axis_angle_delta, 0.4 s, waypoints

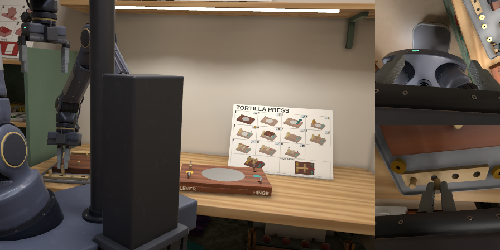R 463 -195 51, -16 20 -97, -78 -62 0, 10. L 305 -52 403, 0 0 -100, 0 -100 0, 110. Base. Camera -648 466 436, 62 -76 -17, -77 -64 4

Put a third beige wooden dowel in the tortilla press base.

right position: -7.4 -11.2 4.3; rotation: 0.31 -0.19 -0.93 0.5; gripper: 0.1
left position: -0.1 0.0 0.0; rotation: 0.19 -0.98 -0.08 0.1
